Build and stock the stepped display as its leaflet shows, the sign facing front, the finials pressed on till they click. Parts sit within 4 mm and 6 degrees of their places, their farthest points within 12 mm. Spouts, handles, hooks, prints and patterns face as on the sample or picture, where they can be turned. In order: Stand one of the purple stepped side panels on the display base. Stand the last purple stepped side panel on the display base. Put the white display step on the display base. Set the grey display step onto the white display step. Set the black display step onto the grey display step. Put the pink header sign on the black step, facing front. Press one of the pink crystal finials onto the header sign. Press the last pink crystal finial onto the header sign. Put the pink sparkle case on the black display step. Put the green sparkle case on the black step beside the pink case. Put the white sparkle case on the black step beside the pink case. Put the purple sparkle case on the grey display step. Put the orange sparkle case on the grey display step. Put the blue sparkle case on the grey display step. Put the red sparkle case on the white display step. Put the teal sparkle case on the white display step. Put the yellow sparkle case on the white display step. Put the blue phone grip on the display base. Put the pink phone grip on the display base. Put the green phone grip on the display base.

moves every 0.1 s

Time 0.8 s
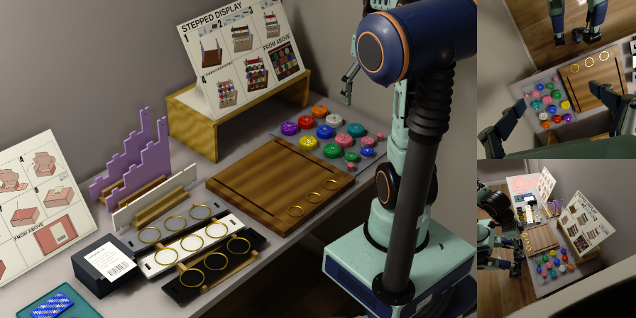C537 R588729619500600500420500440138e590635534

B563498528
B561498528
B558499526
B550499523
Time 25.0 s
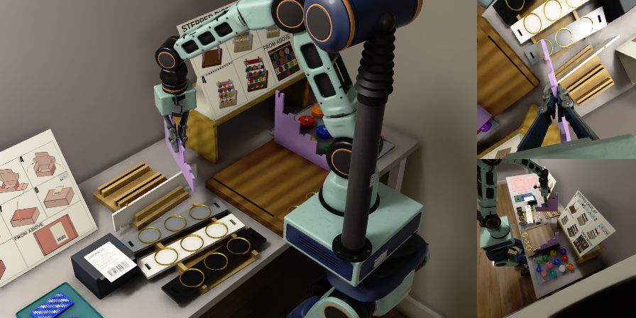C537 R462755600498600504408500462006e536643567

B462472500
B458470500
B458470500
B463473500
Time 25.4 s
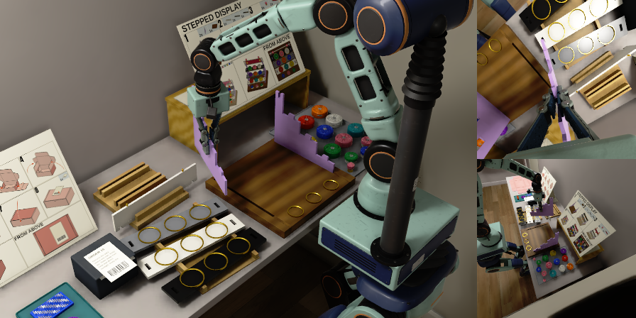C537 R484754597498600504408499462006e557643564

B470478500
B480485500
hold
hold
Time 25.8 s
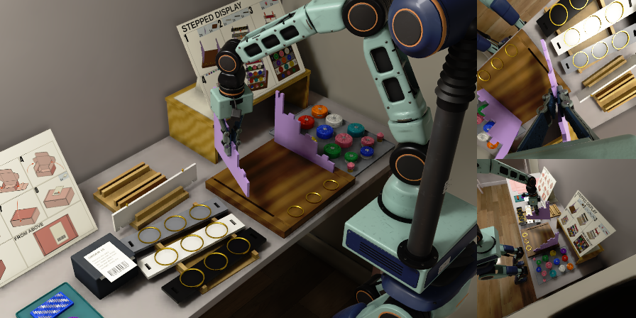C537 R496754595497600505408499462006e569643562

hold
hold
hold
hold
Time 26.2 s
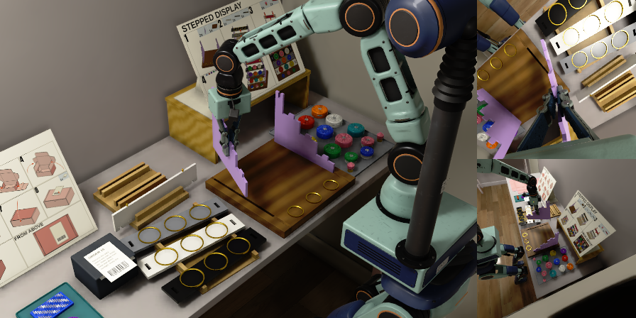C537 R495754595498600504408500462006e568643562

R501495500500499500500
R503494499500497500500
R506502498501493501500
R509514498501490501500
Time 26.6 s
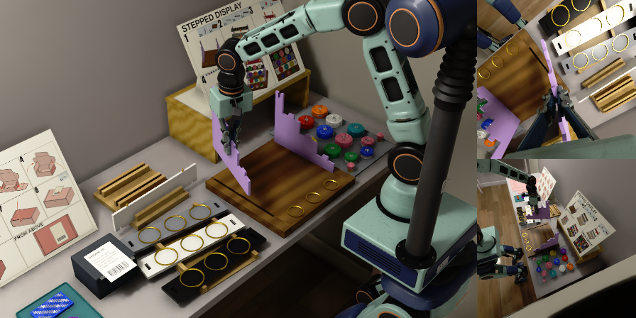C537 R496754595497600505410499456006e570642562

R512523497500487500500
R514529497500484500500
R514530497501484500500
R513525497501486501500
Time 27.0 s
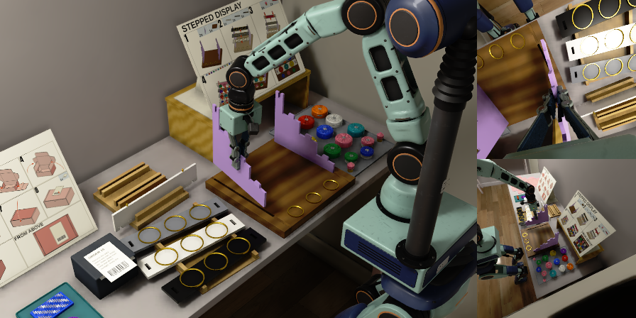C537 R502766593496600504422499438006e569643564

R509517498500490501500
R506511499500494500500
R503505499501497500500
hold
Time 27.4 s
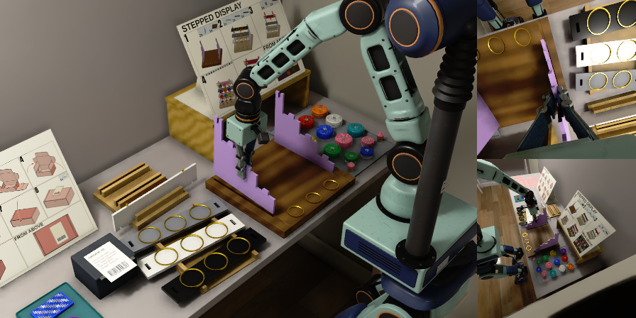C537 R505772593495600504429499429006e569643565

R500498500500500500500
hold
hold
hold
hold
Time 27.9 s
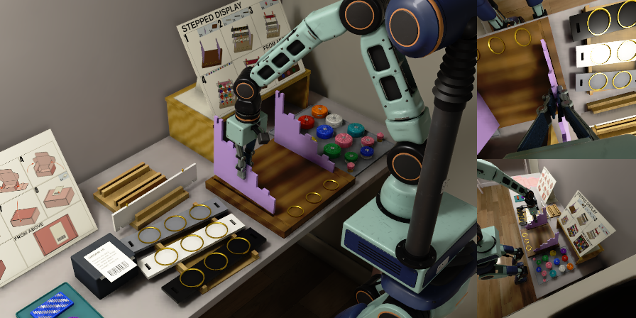C537 R505772593495600504429499429006e569643565

R500500500501500501500
R499502500502500501500
R499503500502500501500
R500504500
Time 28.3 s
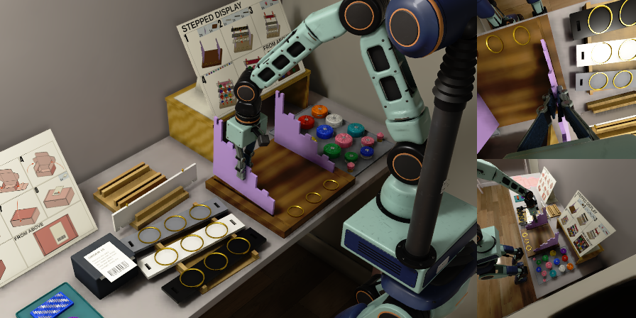C537 R504773593494600506429500429006e568643565

R501504500
R501503500
R502501499
R503502497
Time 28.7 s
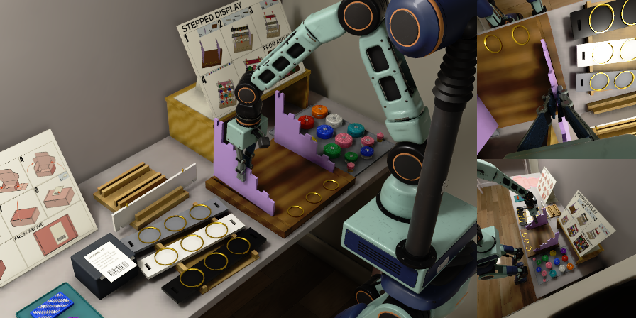C537 R504774593493600506429500429006e568644565

R502504498499500499500
R501506499498500497500
R501508499497500497500
R501510499497500497500
